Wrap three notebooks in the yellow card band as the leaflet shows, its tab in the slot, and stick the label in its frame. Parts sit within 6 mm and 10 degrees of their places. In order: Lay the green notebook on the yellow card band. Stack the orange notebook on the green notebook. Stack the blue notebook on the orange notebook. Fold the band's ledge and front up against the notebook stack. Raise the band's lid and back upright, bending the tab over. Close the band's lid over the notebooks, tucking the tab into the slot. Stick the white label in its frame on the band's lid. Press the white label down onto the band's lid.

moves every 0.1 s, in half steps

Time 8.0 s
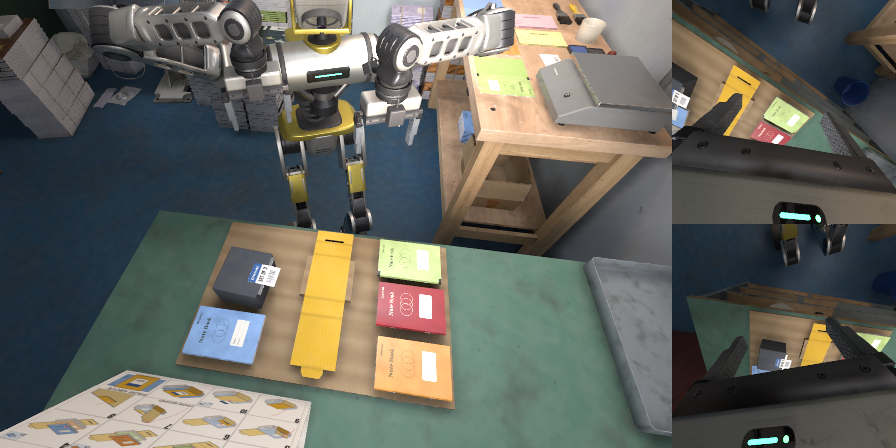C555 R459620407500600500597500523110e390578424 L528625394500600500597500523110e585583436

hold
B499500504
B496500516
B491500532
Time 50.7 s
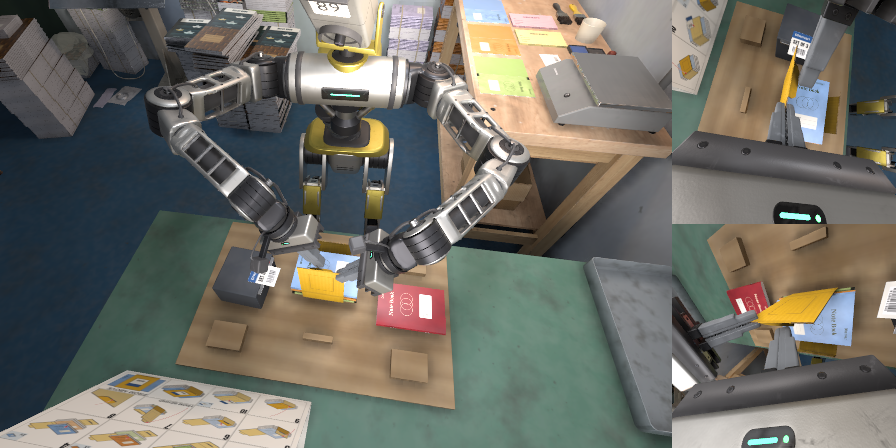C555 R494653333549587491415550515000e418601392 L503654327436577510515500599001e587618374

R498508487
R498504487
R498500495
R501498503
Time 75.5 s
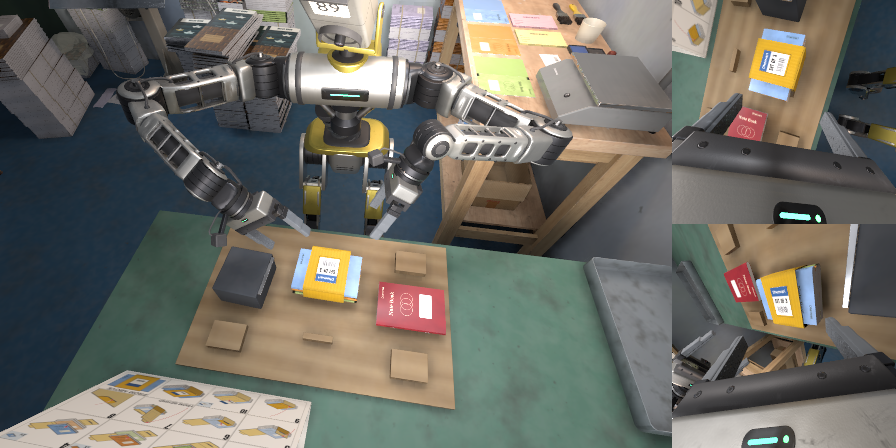C555 R475654350563577490424564512110e394608411 L523650360455586476508531595110e615619391

done
